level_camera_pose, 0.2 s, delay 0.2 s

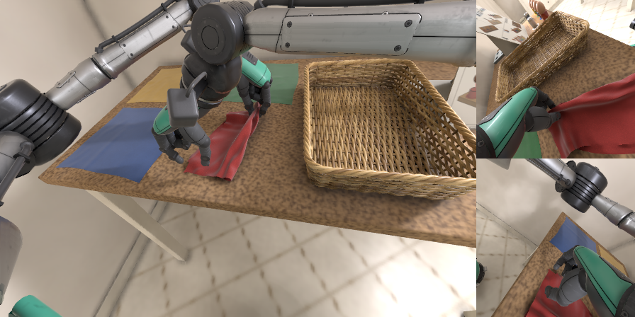R -123 253 240, 0 100 0, -98 0 22, 23, tips 15 21 124, 15 73 126, 6 44 74, -10 40 66, -21 39 59. L -8 266 393, -17 99 4, -96 -17 21, 0, tips 16 -53 122, 15 -69 125, 6 -46 64, -10 -43 56, -22 -42 51. Base. Head 22 28. Camera 1096, -10 74 67, 99 14 0
R469563310500600500402500522023t500500500i500500500m500500500r500500500l500500500 L498567348483599504404483521000t500500500i500500500m500500500r500500500l500500500 B500500500 E500500

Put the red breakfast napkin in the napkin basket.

R478563310500600499402500522034t499492500i499506500m500500499 Lt500495498i501507498l501501501
